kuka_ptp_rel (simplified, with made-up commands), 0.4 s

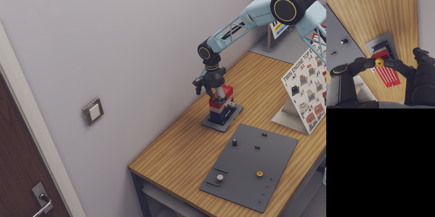R joints -2 44 -1 91 1 45 21, 796 18 155, 0 0 -100, 94 -34 0, 18, tips 0 -24 158, 30 95 176, 0 17 160, -30 94 176. Torso joints 556. Camera -174 1180 1424, 58 -50 -65, -73 -66 -14

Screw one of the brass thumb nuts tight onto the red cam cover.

PTP_REL {A1 -2.29, A2 0.23, A3 -3.54, A4 -0.15, A5 3.61, A6 0.32, A7 12.36}
GRIP(3.3)
